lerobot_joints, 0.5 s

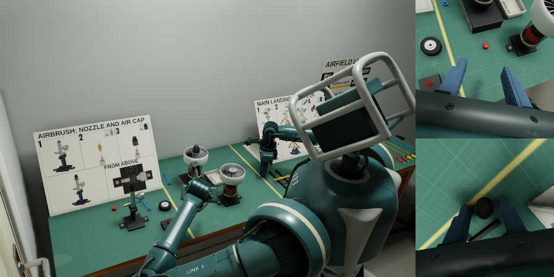R joints 53 63 -62 96 -106 86 -10, 451 -370 17, 0 0 -100, 62 -78 0, 44. L joints 50 45 -59 127 -129 64 23, 441 54 125, 45 -54 -71, -76 -65 0, 52. Torso joints 384. Base. Camera -145 720 885, 56 -65 -51, -73 -68 7
{"right_j1.pos": 52.9, "right_j2.pos": 63.2, "right_j3.pos": -61.9, "right_j4.pos": 95.6, "right_j5.pos": -106.5, "right_j6.pos": 85.8, "right_j7.pos": -9.6, "right_grip.pos": 40, "left_j1.pos": 49.7, "left_j2.pos": 44.5, "left_j3.pos": -58.9, "left_j4.pos": 126.5, "left_j5.pos": -128.9, "left_j6.pos": 64.3, "left_j7.pos": 22.7, "left_grip.pos": 48, "t1.pos": 383.8, "forward.pos": 0.0, "left.pos": 0.0, "turn_left.pos": 0.0}

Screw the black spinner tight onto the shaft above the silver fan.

{"right_j1.pos": 52.5, "right_j2.pos": 63.6, "right_j3.pos": -61.9, "right_j4.pos": 96.3, "right_j5.pos": -106.9, "right_j6.pos": 85.0, "right_j7.pos": -9.2, "right_grip.pos": 34, "left_j1.pos": 49.7, "left_j2.pos": 44.5, "left_j3.pos": -58.9, "left_j4.pos": 126.5, "left_j5.pos": -128.9, "left_j6.pos": 64.3, "left_j7.pos": 22.8, "left_grip.pos": 48, "t1.pos": 383.8, "forward.pos": 0.0, "left.pos": 0.2, "turn_left.pos": 0.0}
